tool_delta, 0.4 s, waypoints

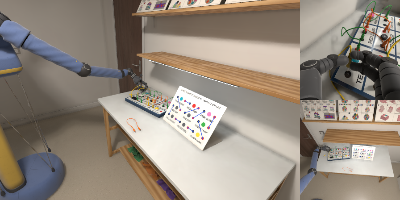R -30 612 1566, 70 64 -32, -42 1 -91, 2, tips 0 -14 158, 15 10 160, -15 10 160. Base. Camera 691, 1 42 91, 100 -1 0

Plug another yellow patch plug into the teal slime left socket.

R486501513500500499498t500504497i500497498m500496498 B500501500
